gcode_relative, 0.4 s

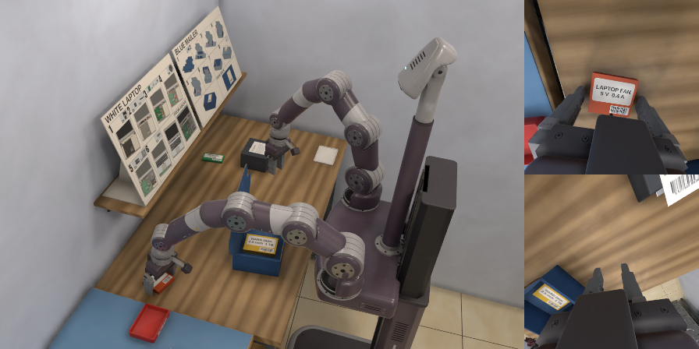R 392 -319 936, 2 -1 -100, -36 -93 0, 35. L 617 224 817, 16 -6 -99, -31 -95 1, 94. Base. Camera 30 1230 2174, 20 -75 -62, -96 -29 4

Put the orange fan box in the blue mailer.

T2 G91 G1 X0.1 Y-0.1 Z-1.4
